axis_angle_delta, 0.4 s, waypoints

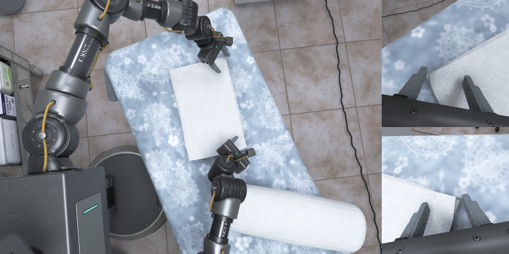R 588 192 819, 49 35 -80, 58 -82 0, 60. L 556 523 819, 45 -32 -84, -58 -82 0, 65. Camera 393 186 1872, 1 9 -100, 99 -11 0

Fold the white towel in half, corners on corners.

right position: -0.6 -0.1 6.4; rotation: 0.44 -0.52 0.73 2.1
left position: -0.7 1.1 6.5; rotation: 0.00 0.01 1.00 2.6
